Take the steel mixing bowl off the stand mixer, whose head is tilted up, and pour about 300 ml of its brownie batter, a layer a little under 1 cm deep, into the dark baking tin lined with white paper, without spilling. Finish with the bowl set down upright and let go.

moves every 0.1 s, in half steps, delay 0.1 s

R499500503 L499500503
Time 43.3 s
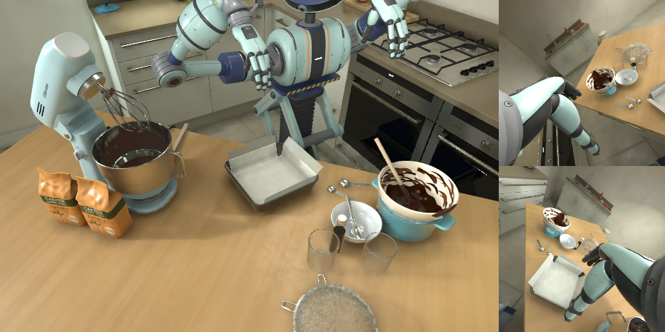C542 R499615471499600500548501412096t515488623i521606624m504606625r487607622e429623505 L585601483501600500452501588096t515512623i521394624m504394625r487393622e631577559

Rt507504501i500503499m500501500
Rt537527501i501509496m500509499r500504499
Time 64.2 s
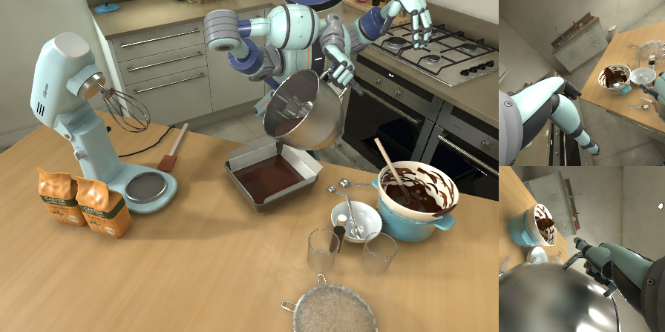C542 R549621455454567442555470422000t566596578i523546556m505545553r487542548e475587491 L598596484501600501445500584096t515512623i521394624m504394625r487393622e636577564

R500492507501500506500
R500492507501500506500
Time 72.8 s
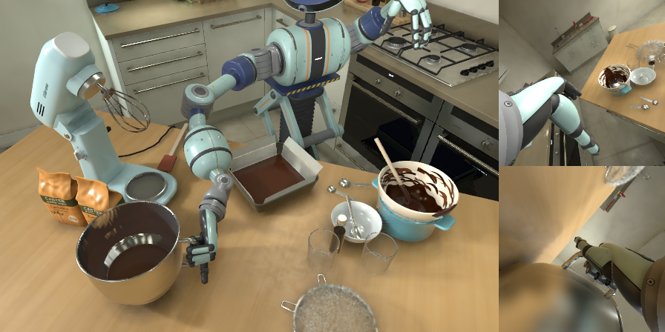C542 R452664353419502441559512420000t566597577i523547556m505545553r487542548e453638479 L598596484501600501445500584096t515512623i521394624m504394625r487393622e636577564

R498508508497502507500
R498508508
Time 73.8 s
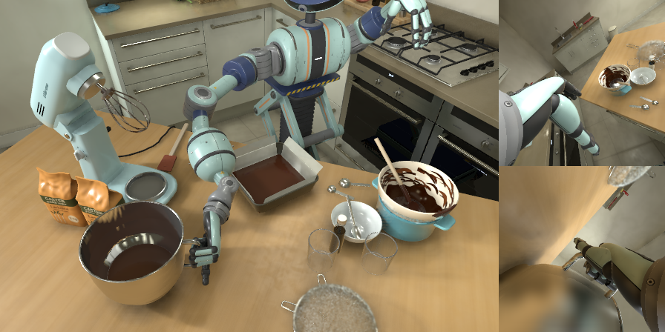C542 R453665353418500443556514419000t566596578i523547556m505545553r487542548e455638478 L599596485501600500445500584096t515512623i521394624m504394625r487393622e636577564

hold
R500496507498500504500
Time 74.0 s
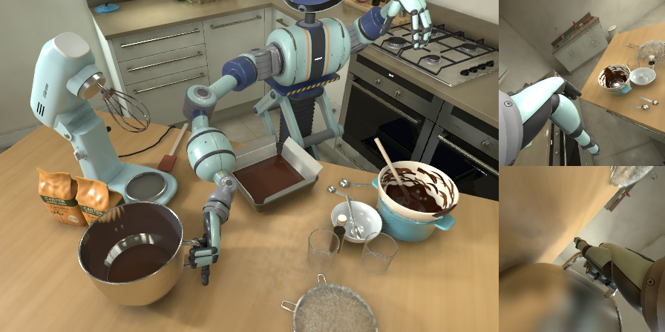C542 R453665353418500443556515419000t566596578i523547556m505545553r487542548e455638478 L598596484501600501445500584096t515512623i521394624m504394625r487393622e636577564

R500492507502500508500
hold
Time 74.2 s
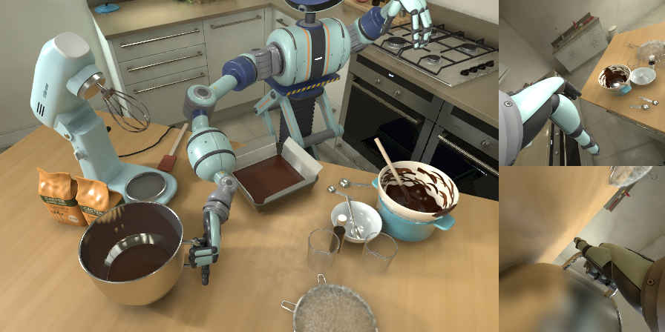C542 R453665353418500443556515419000t566596578i523547556m505545553r487542548e455638478 L598596485501600501445500584096t515512623i521394624m504394625r487393622e636577564

R500492504
hold
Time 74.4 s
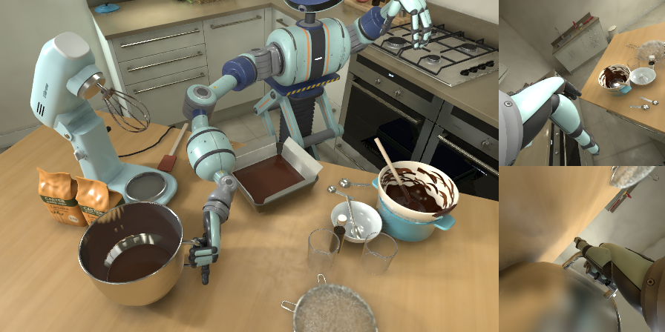C542 R453665353418500443556517419000t566596577i523547556m505545553r487542548e455638478 L598596484501600501445500584096t515512623i521394624m504394625r487393622e636577564

hold
hold
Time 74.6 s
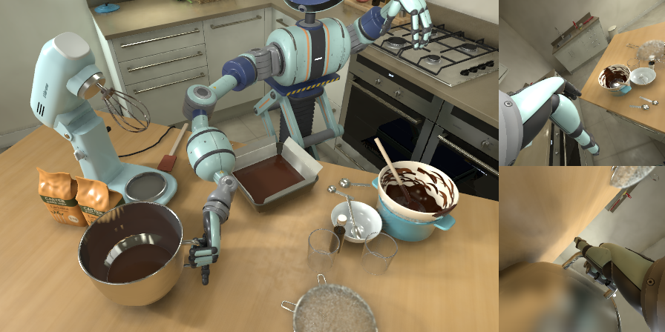C542 R453665353418500443556517419000t566596577i523547556m505545553r487542548e455638478 L598596484501600501445500584096t515512623i521394624m504394625r487393622e636577564

R500492507502500508500
hold
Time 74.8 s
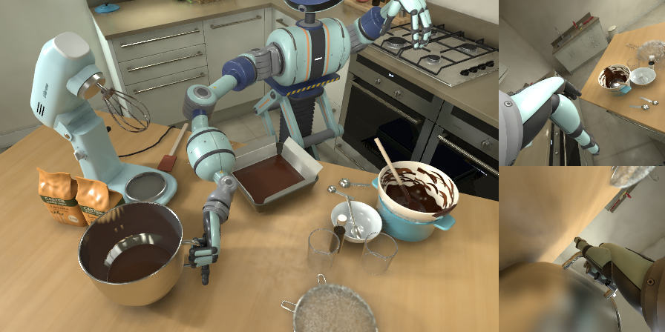C542 R453665353418500443556517419000t566596577i523547556m505545553r487542548e455638478 L598596484501600501445500584096t515512623i521394624m504394625r487393622e636577564

hold
hold
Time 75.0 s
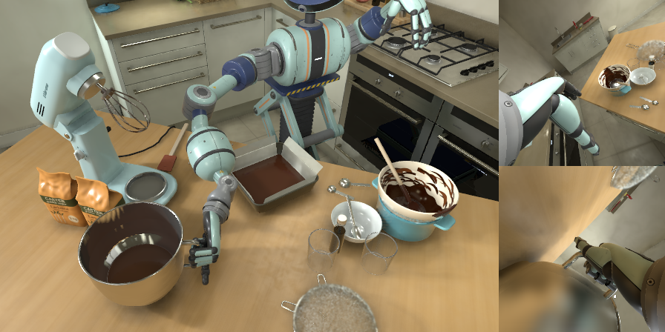C542 R453665353418500443556518419000t566597577i523547556m505545553r487542548e455637478 L598596484501600501445500584096t515512623i521394624m504394625r487393622e636577564

R500500507494500501500i501501497m500502497r500502496
R498510508487500489500i500498506m500498507r501497507
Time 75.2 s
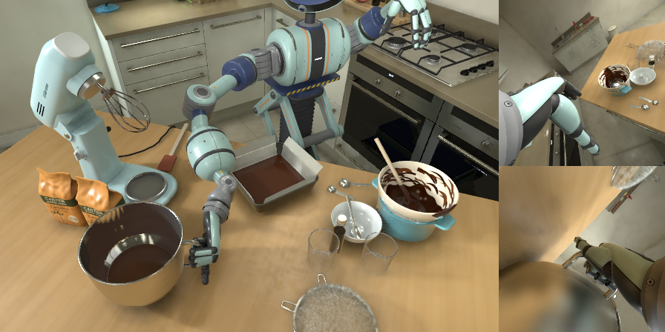C542 R453665353418500443556518419000t566597577i523547556m505545553r487542548e455637478 L598596484501600501445500584096t515512623i521394624m504394625r487393622e636577564

R498512508488500491500i499505529m500503533r501500530
Ri500527544m499529554r500521551
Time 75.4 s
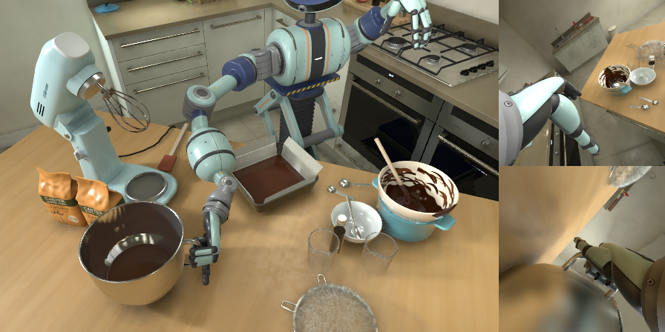C542 R453666353418501443557511419000t566596578i523546557m505544553r488541548e454639479 L598596485501600501445500584096t515512623i521394624m504394625r487393622e636577564

Ri501537539m499541546r499541547
R500500504498502501500i501528518r498536526
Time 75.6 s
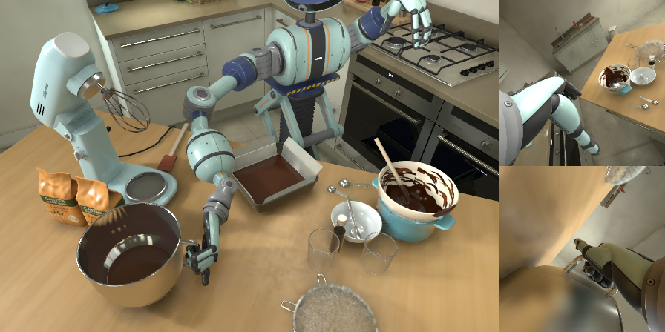C542 R453667354418500443557509418000t565596580i522551586m505548588r489542580e454640479 L598596485501600500445500584096t515512623i521394624m504394625r487393622e636577564

Ri500513505m500516506r499518507
R501496506m500506501r500505501
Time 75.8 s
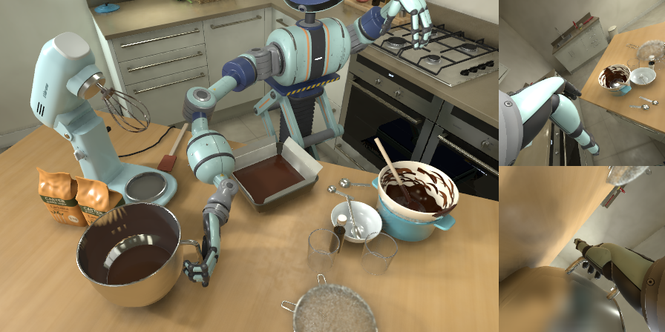C542 R453667354418500443557509418000t565596580i523577604m505578610r487573605e454640478 L598596484501600501445500584096t515512623i521394624m504394625r487393622e636577564

hold
R500498504499500498500
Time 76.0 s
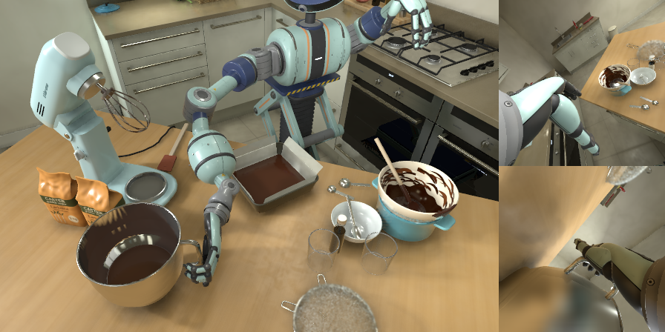C542 R454667354418500443556508418000t565596580i523580605m505583611r487577605e454640478 L599596485501600500445500584096t515512623i521394624m504394625r487393622e636577564

R503498505498502497500
R509496506496502498500
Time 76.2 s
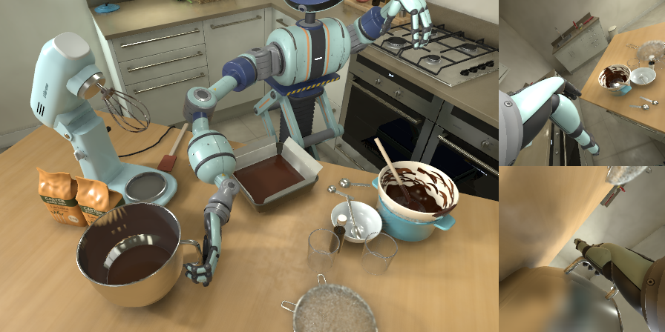C542 R454667354418500443557508418000t565596580i523580605m504584611r487578606e454640478 L598596485501600500445500584096t515512623i521394624m504394625r487393622e636577564

R514488508493504497500
R517478509492504495500
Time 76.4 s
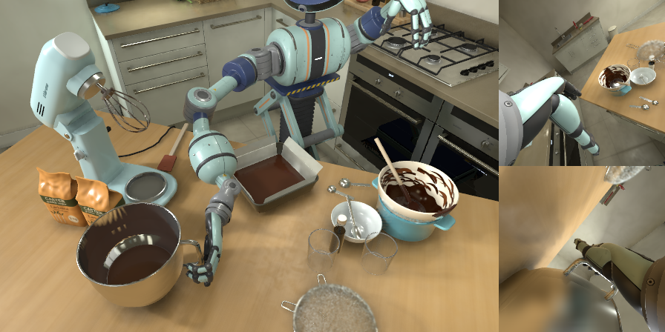C542 R455667354417500444556506417000t565596580i523580605m504584611r487578606e455640478 L598596485501600501445500584096t515512623i521394624m504394625r487393622e636577564

R521462508494504494500
R523446507495504496500
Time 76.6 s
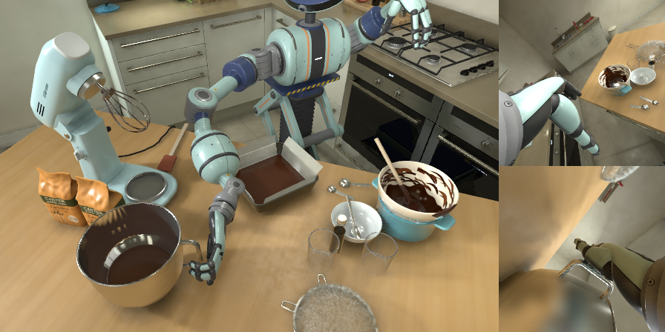C542 R456665354416500445555503416000t565596580i523580605m504584611r487578606e455640478 L598596485501600501445500584096t515512623i521394624m504394625r487393622e636577564

R524430504
R522422505e533472485
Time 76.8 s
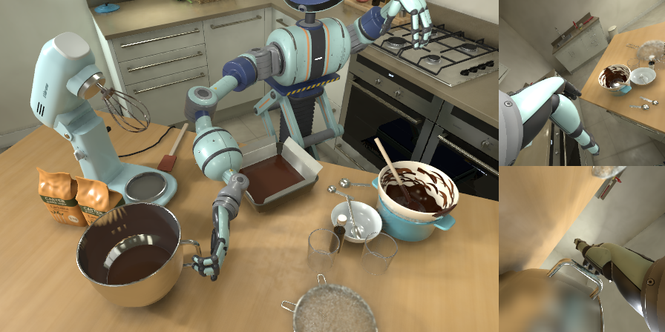C542 R459659355415500447553500415000t565596580i523580605m504584611r487578606e456638478 L598596485501600501445500584096t515512623i521394624m504394625r487393622e636577564

R520420506
R519422505
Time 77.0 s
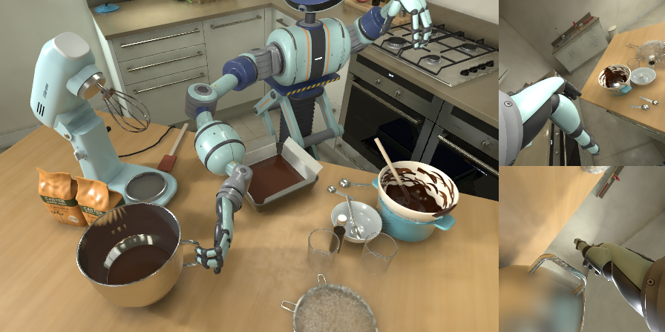C542 R462652355415500447553500415000t565596580i523580605m504584611r487578606e456635478 L598596485501600501445500584096t515512623i521394624m504394625r487393622e636577564

R516430504
R514438503
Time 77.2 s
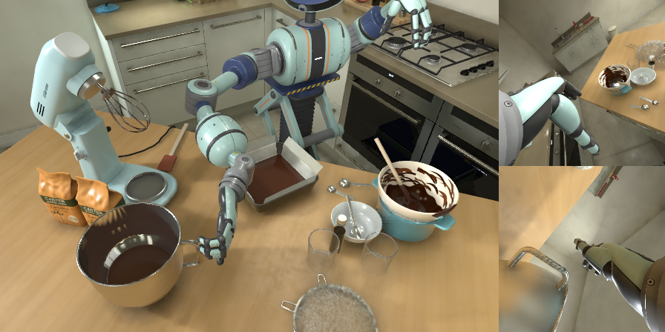C542 R464644355415500447553500415000t565596580i523580605m504584611r487578606e457632478 L598596485501600500445500584096t515512623i521394624m504394625r487393622e637577564

R509456504
R506470506
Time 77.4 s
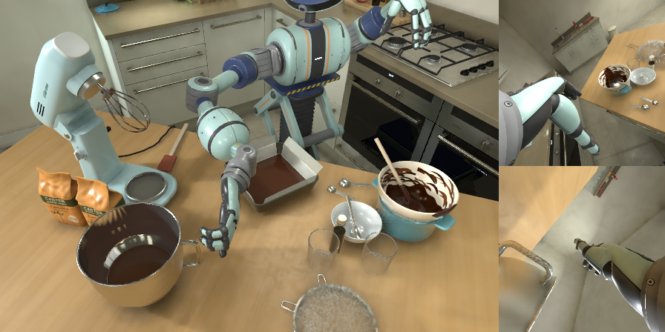C542 R465637355415501447553500415000t565596580i523580605m504584611r487578606e458630478 L598596485501600500445500584096t515512623i521394624m504394625r487393622e637577564

R501486506
hold
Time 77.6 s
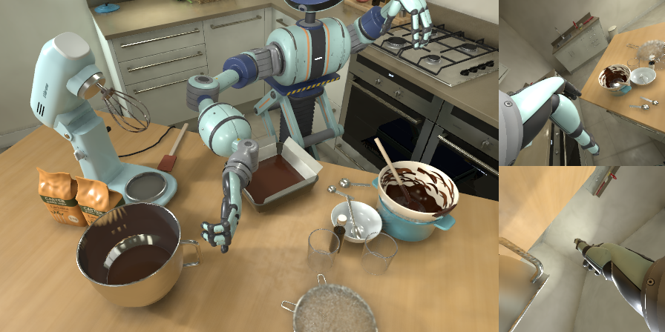C542 R466634355415501447553500415000t565596580i523580605m504584611r487578606e458629478 L599596485501600501445500584096t515512623i521394624m504394625r487393622e637577564

hold
hold
